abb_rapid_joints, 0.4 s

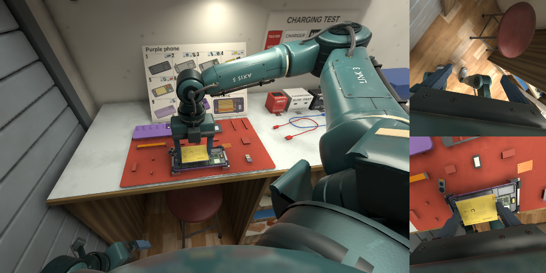R joints 113 55 -118 119 -83 77 -92, 394 -231 921, 0 0 -100, -47 -88 0, 80. L joints 6 24 -42 113 -147 80 -130, 325 54 689, 10 -38 -92, 4 -92 38, 110. Torso joints 356. Base. Head -37 42. Camera 97 -50 1291, 60 -45 -67, -60 -80 0
T_ROB_R: MoveAbsJ [112.8,55.4,-117.5,119.1,-82.7,76.6,-92.2], vmax, fine, tool0;
T_ROB_R: g_MoveTo 79.6;
T_ROB_L: MoveAbsJ [5.7,24.2,-41.5,113.1,-147.0,79.9,-129.9], vmax, fine, tool0;
T_ROB_L: g_MoveTo 110.0;
Set_torso [355.8];
Set_base [0.0,0.0,0.0];
Set_head [-36.6,41.7];

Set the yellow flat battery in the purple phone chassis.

T_ROB_R: MoveAbsJ [112.2,55.2,-117.7,119.2,-83.2,75.9,-91.9], vmax, fine, tool0;
T_ROB_R: g_MoveTo 77.3;
T_ROB_L: MoveAbsJ [5.7,24.3,-41.5,113.1,-147.0,79.8,-129.9], vmax, fine, tool0;
Set_base [0.0,-0.1,0.0];
